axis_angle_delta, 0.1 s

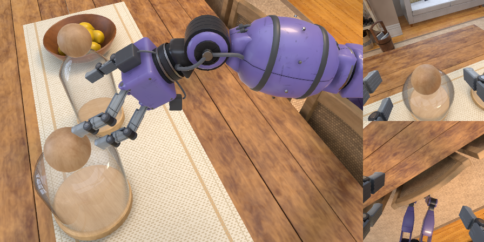R 555 70 378, 0 0 -100, 0 -100 0, 128. L 657 781 369, 76 42 -49, 52 -85 8, 128. Camera 326 1081 813, 28 -58 -77, -92 -40 -3

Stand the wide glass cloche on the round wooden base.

right position: 0.1 0.0 0.0; gripper: 12.8
left position: -0.2 -0.1 0.5; rotation: -0.40 0.66 -0.63 0.3
